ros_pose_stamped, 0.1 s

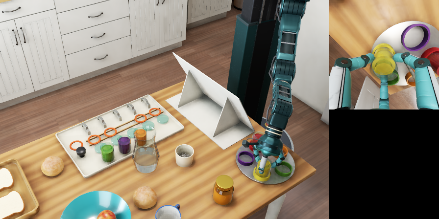R 570 -421 66, 0 0 -100, -61 80 0, 49, tips 0 -33 151, 28 16 151, -28 16 151. Base. Camera 1280 -1157 1155, -70 31 -65, 40 92 0
pose: {position: {x: 0.5698, y: -0.4214, z: 0.0660}, orientation: {x: 0.320, y: -0.948, z: -0.002, w: 0.001}}
gripper: {position: 0.0487}
thumb: {thumb_x: 0.0000, thumb_y: -0.0332, thumb_z: 0.1512}
index: {index_x: 0.0280, index_y: 0.0162, index_z: 0.1513}
middle: {middle_x: -0.0280, middle_y: 0.0162, middle_z: 0.1512}
base: {forward: 0.0000, left: 0.0000, turn_left: 0.000}

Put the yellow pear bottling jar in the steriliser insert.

pose: {position: {x: 0.5699, y: -0.4216, z: 0.0619}, orientation: {x: 0.319, y: -0.948, z: -0.001, w: 0.000}}
gripper: {position: 0.0340}
thumb: {thumb_x: 0.0000, thumb_y: -0.0051, thumb_z: 0.1382}
index: {index_x: -0.0009, index_y: -0.0068, index_z: 0.1334}
middle: {middle_x: 0.0010, middle_y: -0.0068, middle_z: 0.1332}
